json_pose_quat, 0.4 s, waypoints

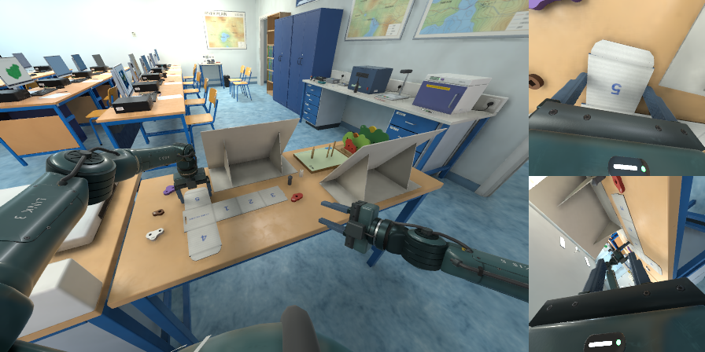R 473 -105 143, 58 76 -28, -45 1 -89, 40. L 604 372 16, 0 0 -100, 52 -86 0, 99. Base. Camera 116 13 521, 79 12 -60, 15 -99 0
{"right": {"position": [0.473, -0.105, 0.143], "rotation": [0.593, -0.698, 0.393, -0.085], "gripper": 0.040}, "left": {"position": [0.604, 0.372, 0.016], "rotation": [0.001, -0.964, -0.267, 0.000], "gripper": 0.099}, "base": [0.000, 0.000, 0.000]}

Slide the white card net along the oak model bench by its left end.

{"right": {"position": [0.473, -0.106, 0.142], "rotation": [0.594, -0.690, 0.407, -0.074]}, "left": {"position": [0.579, 0.338, 0.049], "rotation": [0.003, -0.962, -0.272, 0.003], "gripper": 0.093}}
